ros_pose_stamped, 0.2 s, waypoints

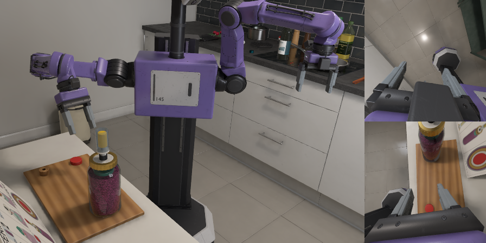R 468 -293 184, 37 35 -86, 69 -72 0, 61. L 344 475 314, 0 0 -100, 0 -100 0, 94. Base. Camera 1463 -9 687, -91 3 -42, 1 100 6
right_pose: {position: {x: 0.4681, y: -0.2928, z: 0.1838}, orientation: {x: -0.895, y: -0.361, z: -0.243, w: 0.097}}
right_gripper: {position: 0.0610}
left_pose: {position: {x: 0.3436, y: 0.4755, z: 0.3143}, orientation: {x: 1.000, y: 0.000, z: 0.000, w: 0.001}}
left_gripper: {position: 0.0940}
base: {forward: 0.0000, left: 0.0000, turn_left: 0.000}

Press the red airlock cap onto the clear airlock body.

right_pose: {position: {x: 0.4321, y: -0.3168, z: 0.1314}, orientation: {x: -0.870, y: -0.421, z: -0.231, w: 0.112}}
right_gripper: {position: 0.0640}
left_pose: {position: {x: 0.3435, y: 0.4756, z: 0.3142}, orientation: {x: 1.000, y: 0.000, z: 0.000, w: 0.000}}
